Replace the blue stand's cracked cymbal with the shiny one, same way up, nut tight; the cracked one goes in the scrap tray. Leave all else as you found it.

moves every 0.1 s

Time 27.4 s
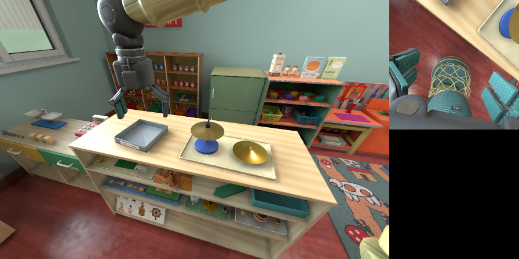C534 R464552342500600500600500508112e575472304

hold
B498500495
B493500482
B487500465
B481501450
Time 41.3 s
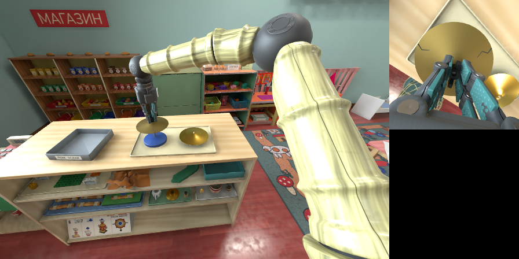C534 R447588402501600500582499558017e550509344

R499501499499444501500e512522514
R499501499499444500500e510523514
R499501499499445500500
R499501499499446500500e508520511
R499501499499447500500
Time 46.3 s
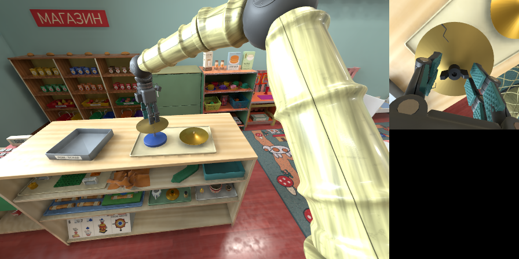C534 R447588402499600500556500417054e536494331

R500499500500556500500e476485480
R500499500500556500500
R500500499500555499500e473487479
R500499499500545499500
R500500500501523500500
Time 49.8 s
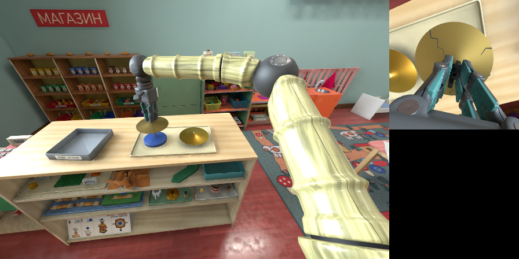C534 R447588402500600500409500540017e558530355

R499500499500447500500e502516507
R499500499500447500500
R499500499500447500500e501515506
R499500499500446500500
R499500499500446500500e500514505
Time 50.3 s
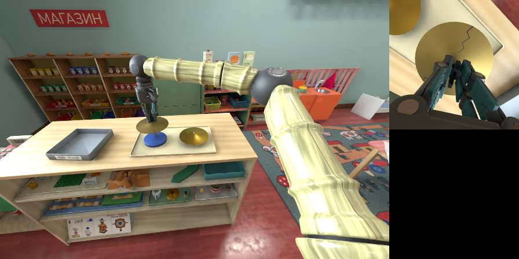C534 R447588402500600500416500445017e559537358

R499500499500447500500
R499500499500463500500e500510503
R499500499500484500500
hold
hold
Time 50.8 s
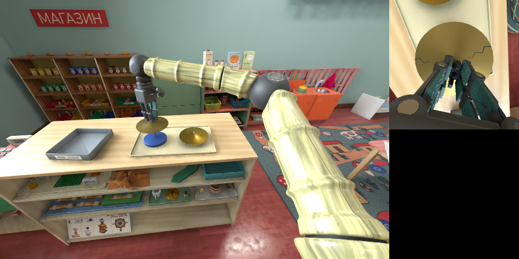C534 R447587402500600500456500410017e559541360

R500500499500501500537
R500500499500506500500
R500500499500524500500
R500500500500543500500e497491498
R500500500500552500500
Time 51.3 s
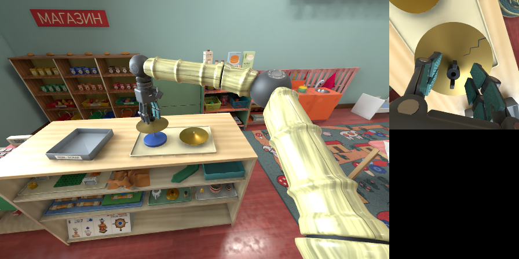C534 R447588401500600500429500430054e559539359

R500500500500553500500e497489497
R500499500500553500500
R500499500500553500500e498487495
R500499500500553500500
R500500500500553500500e498487495
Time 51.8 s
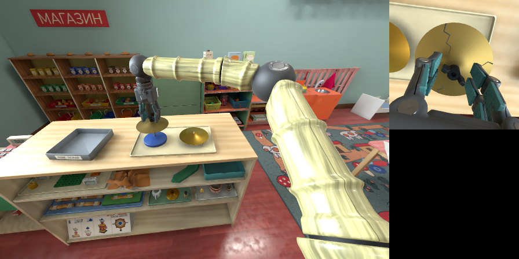C534 R447588402500600500402500522054e558532356

R499499500500553500500
R500500500500553500500e497486494
R500499499500553500500
R500500499500553500500e496485492
R500499500500553500500
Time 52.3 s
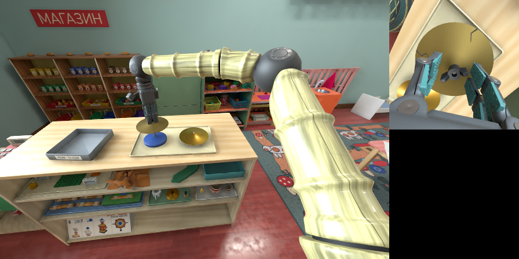C534 R447588401500600500465500594054e556523352

R500500500500553500500e495484492
R500499500500554500500
R500500500500555500500e493482490
R499499500501556500500e493482489
R500499500500556500500
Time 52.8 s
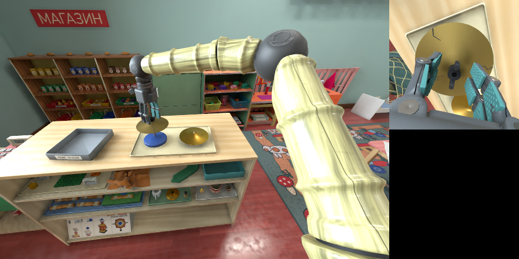C534 R447588402500600500553500585054e552514347

R500499500500556500500e490480487
R500499500500556500500
R500500499500555500500e487480485
R500499500500555500500e487481485
R500499500500556500500
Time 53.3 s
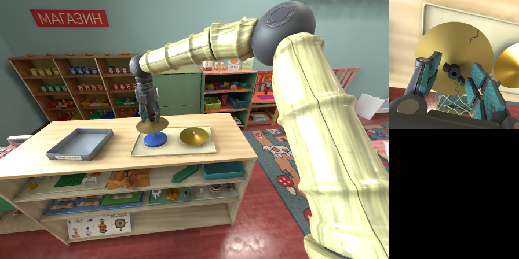C534 R447588402500600500599500486054e546503339

R500499500500556500500e483481483
R500500499500556500500
R500500500500555500500e480483481
R500499500501555500500
R500499500501556500500e477484480
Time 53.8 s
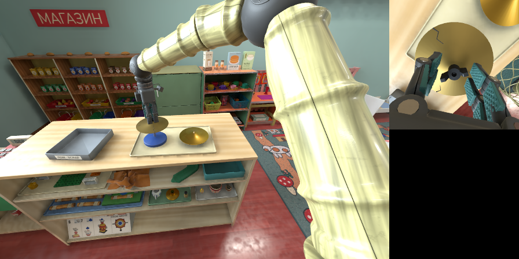C534 R447588401500600500538500407054e535493329

R500499500500556500500
R500500500500555500500e473488480
R500499500500545500500
R500499499500523500500
hold
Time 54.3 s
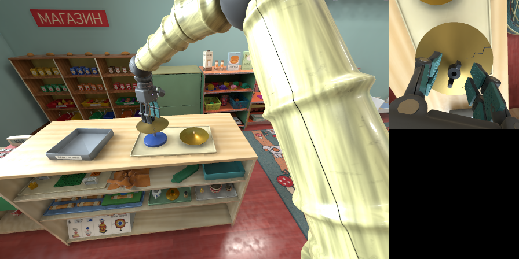C534 R447587402500600500457500410054e524487320

R500501500500500500500
hold
R500500500500499500460
R500500500500499500460
R500500500500489500460
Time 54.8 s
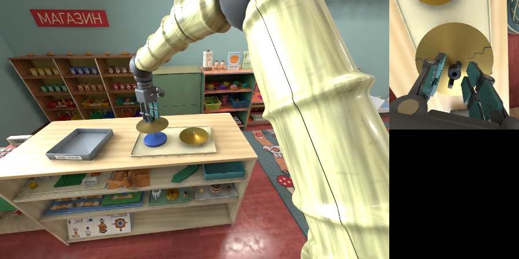C534 R447588402500600500457500410028e524487320

R499500500500468500472e517507513
R500500500500452500500
R500500500500445500500e527514522
R500500500500444500500
R500500500500444500500e526518522
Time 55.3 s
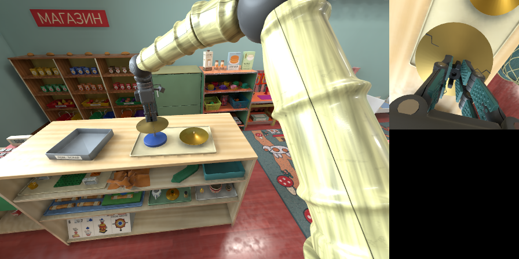C534 R447588401500600500537500407017e535493329

R500500500500444500500
R499500500499444500500e522520521
R499500500499444500500
R500500500499444500500e518521519
R499501500500444500500
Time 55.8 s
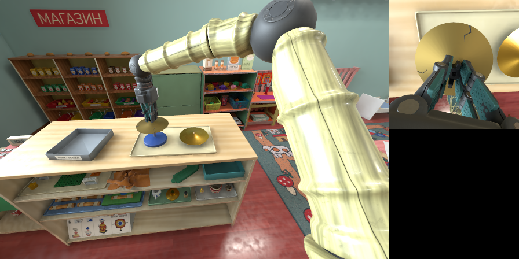C534 R447588402500600500599500486017e546503339

R500501500500444500500e515522517
R499501500500444500500
R499501500499444500500e512522514
R499501500500444500500e510522514
R499501500500444500500
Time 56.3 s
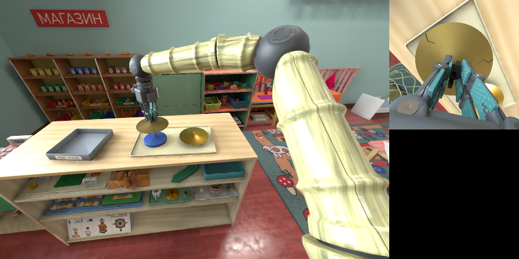C534 R447588402500600500561500579017e553514347

R499501500500445500500e508521512
R499501500500446500500
R499501500500446500500e506519510
R499501499500446500500
R499501500500447500500e504518509
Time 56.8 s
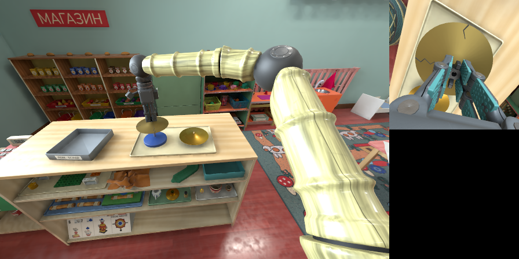C534 R447588402500600500465500594017e556524352

R499501500500447500500
R499501500500447500500e503518508
R499501499500447500500
R499501499500446500500e502516507
R499501499500446500500
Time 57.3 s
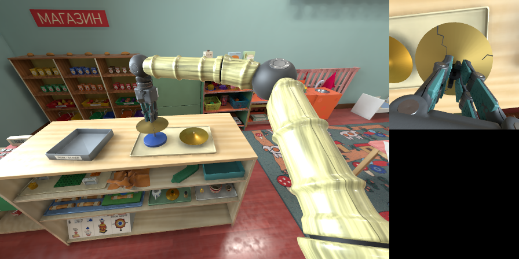C534 R447588402500600500402500521017e558532356

R499501500500447500500e501516506
R499501499500447500500
R499502499500447500500e501514505
R499502499500447500500e501515505
R499502499500447500500
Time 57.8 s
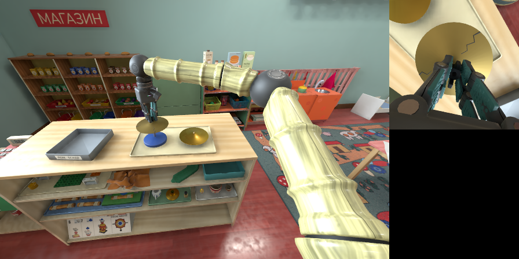C534 R447587402500600500429500430017e559540359

R499502499500462500500e500509503
R499502499500484500500
hold
hold
R499502499500501500537
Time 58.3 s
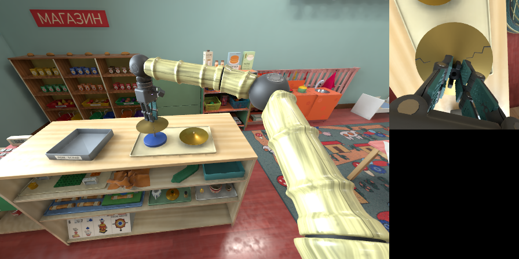C534 R447587402500600500456500410017e559542360

R499502499500504500500
R499501500500516500500
R500499500500529500500e499494498
R500499500500541500500
R500500500500549500500e499490497
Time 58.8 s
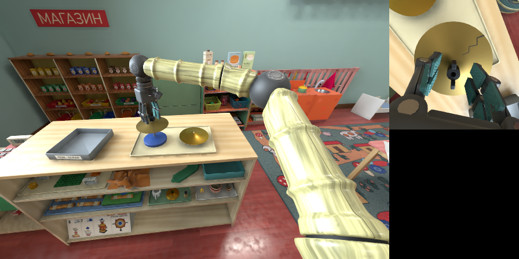C534 R447588402500600500431500427054e558539359

R500499500500552500500
R500500499500553500500e499488496
R500499499500553500500
R500499500500554500500e498487495
R500499500500553500500
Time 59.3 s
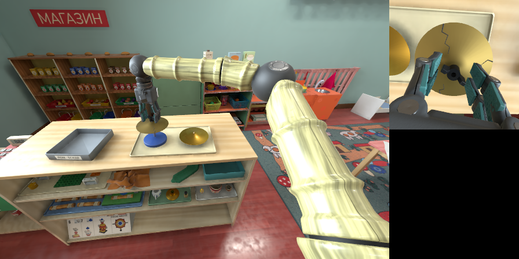C534 R447588401500600500401500517054e558532356

R500500500500553500500e497486494
R500499500500553500500
R499500499500553500500e496485493
R499500500500553500500
R500500500500553500500e496484492
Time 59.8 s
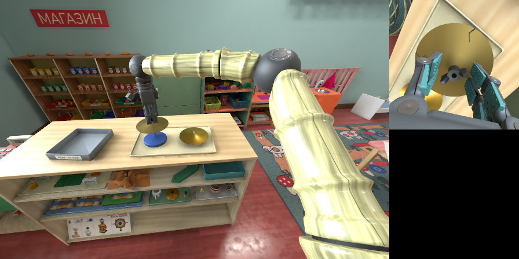C534 R447588402500600500470500595054e556524352

R501499500500554500500e496484492
R500499500500553500500
R500499500500545500500e494485492
R499499499500525500500
hold
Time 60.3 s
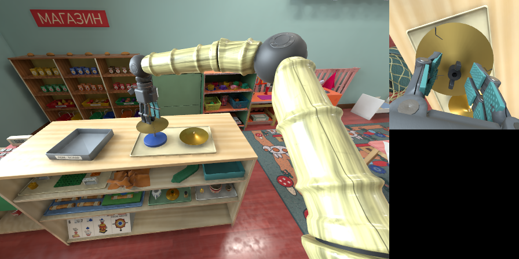C534 R447588402500600500549500587054e553516349

hold
R500499500
hold
R500500500500500500460
R500500500500499500460
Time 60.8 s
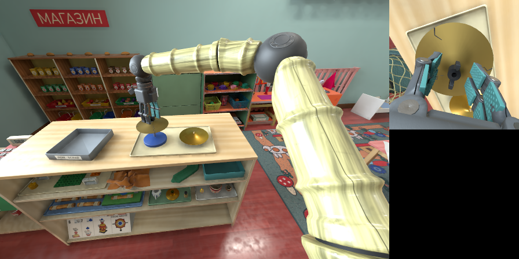C534 R447588402500600500549500587051e553516349

R500500500500498500460
R500500500500491500460
R500500500500481500481
R500500500500467500500e505512507
R500500500500455500500e506517509
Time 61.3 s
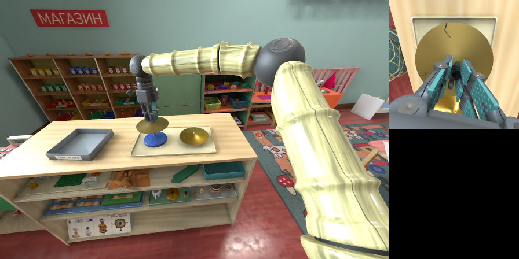C534 R447588402500600499513501599017e554519350

R500500500500448500500e506518509
R500500500500446500500e506518509
R500500500500447500500
R500500500500447500500e504517507
R500500500500446500500
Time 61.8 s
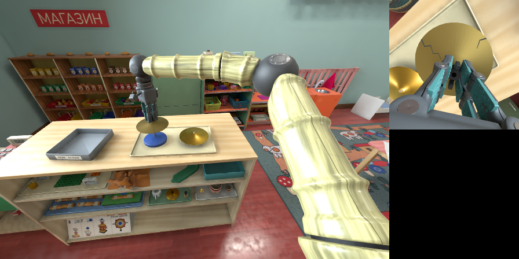C534 R447588402500600500424501565017e557528355

R500500500500446500500e504517507
R499500500500446500500
R499500500500447500500e502515506
R499500500500447501500
R499500500500448501500e502514505
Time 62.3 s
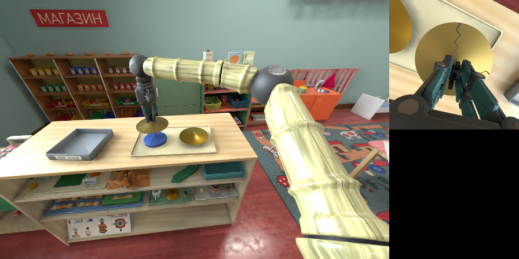C534 R447588402500600500402500480017e558536358

R500499500500464500500
R499498500500485500500
R499497500
R499497500
hold
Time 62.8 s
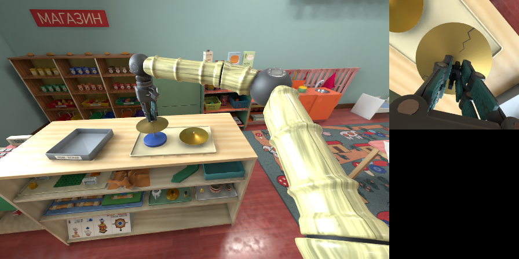C534 R447587402500600500413500450017e558537358

hold
R499500500500499500500
R499500500500496500500
R499501500500489500500
R500501500500481500500e501508503
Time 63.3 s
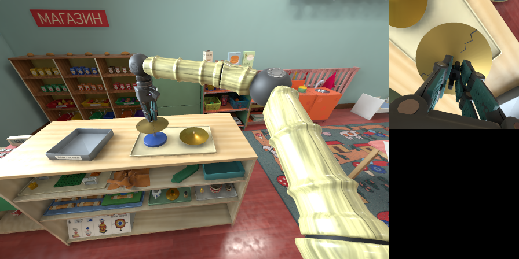C534 R447587402500600500420500440017e558538359

R500502500500476500500
R499502500500474500500
R499501499500474500500e501507502
R499501500500475501500
R499502500500484501500
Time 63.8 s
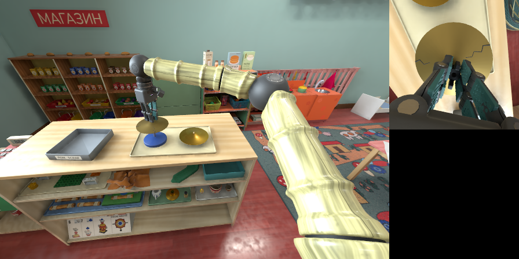C534 R447588402500600500455500411017e559542360

hold
hold
R499500500500501500537
R499500500500504500500
R499500500500513500500
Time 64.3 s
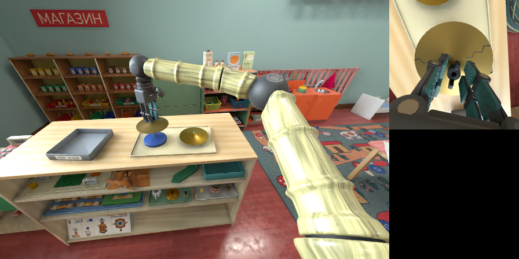C534 R447588402500600500453500412043e559542360

R500499500500524500500e499497499
R500499500500537500500
R500500500500548500500e500489496
R500499499500552500500e500488496
R500499499500553500500e500489496
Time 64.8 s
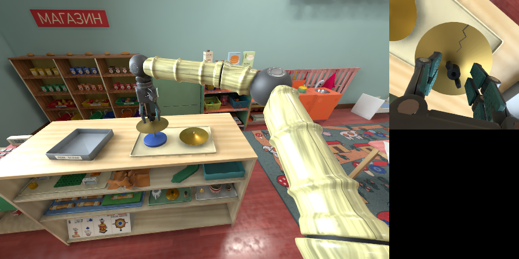C534 R447588402500600500404500472054e558537358

R500500500500553500500
R500500500500553500500e499487495
R500499499500553500500
R500500500500553500500e498486494
R499499500500553500500
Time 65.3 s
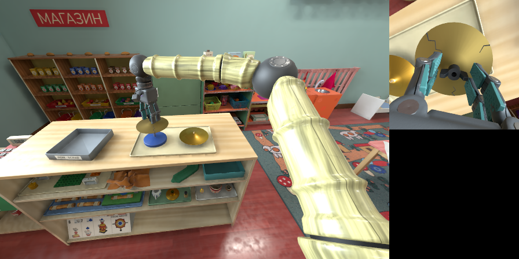C534 R447588402500600500424500565054e557530355

R500500500500554500500e496485494
R500499500500554500500
R500500500500553500500e496485493
R500499500500553500500
R500500500500553500500e495484491
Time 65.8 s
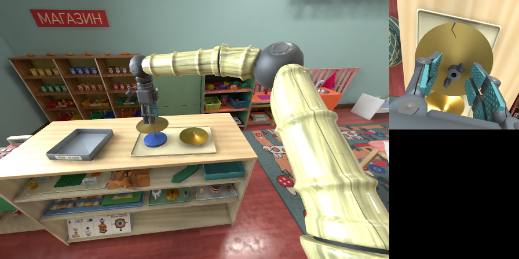C534 R447588402500600500514500599054e555521351

R500499500500545500500
R500500499500525500500
R500499500
hold
hold
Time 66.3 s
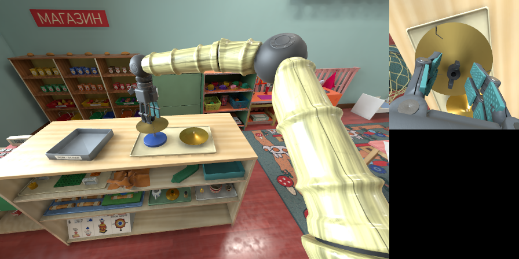C534 R447588402500600500544500590054e554517349

R499500499500499500460
R500500499500496500460
R500500500500485500460e502507504
R500500500500473500460
R500500500500461500481e505515508
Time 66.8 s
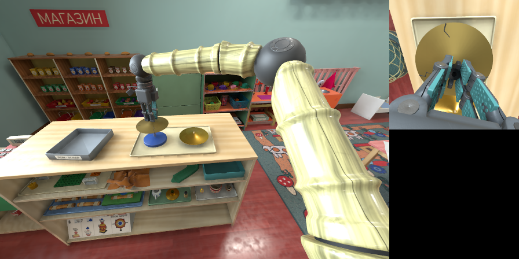C534 R447587402500600500517500599017e555519350

R500500500500451499500
R500500500500447500500e505518509
R500500500500447500500
R500500500500447500500e505517508
R499500500500448500500
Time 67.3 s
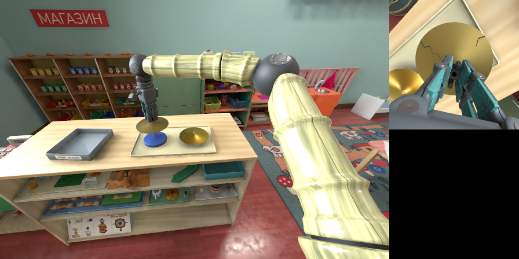C534 R447587402500600500427500569017e557528354

R499500500500463500500e502512505
R500498500500484500500
R500497500
hold
R500498499
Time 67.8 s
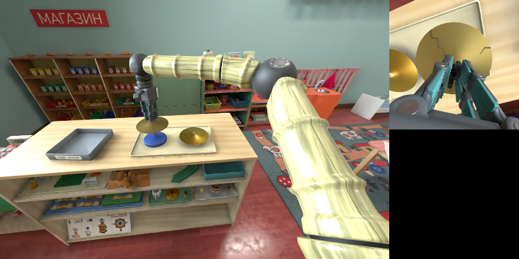C534 R447586402500600500413500550017e557530356

hold
hold
R499500500
hold
R500499500500501500500
R500497500500503500500
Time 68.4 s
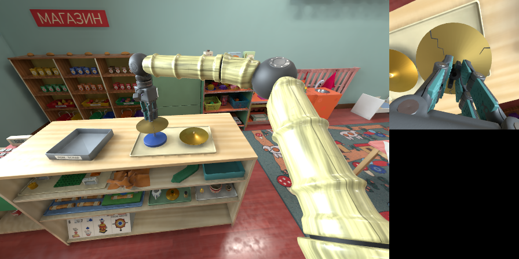C534 R447586402500600500414500550017e557530355

R500493500500506500500
R500490500500509500500
R505487502500515500500
R512485507500523500500e507490495
R523489515500530500500e514492496
